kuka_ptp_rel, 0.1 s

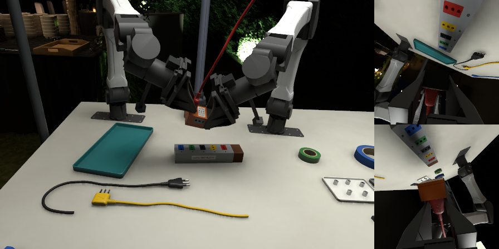R joints 29 4 105 37 31 -37, 312 -7 176, -17 89 -43, -97 -7 23, 34. L joints 28 -2 116 33 39 -35, 301 38 133, -7 -84 -53, 97 7 -23, 50. Camera 914 16 423, -89 -5 -45, -8 100 5

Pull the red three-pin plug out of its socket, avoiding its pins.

R: GRIP(23.6)
L: GRIP(39.7)
